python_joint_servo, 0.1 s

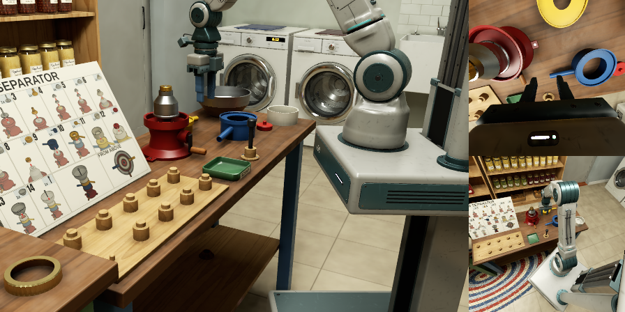R joints 30 28 -5 107 2 46 2, 446 -273 150, -1 0 -100, -61 -79 1, 40. Torso joints 437. Base. Camera 452 1053 451, -7 -94 -34, -100 6 3
arm.servo_j([0.520, 0.495, -0.091, 1.861, 0.037, 0.808, 0.028])
arm.gripper.move(0.040)
torso.move(0.437)
base.move(0.000, 0.000, 0.000)

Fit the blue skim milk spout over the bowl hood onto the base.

arm.servo_j([0.612, 0.500, -0.011, 1.888, -0.018, 0.777, -0.321])
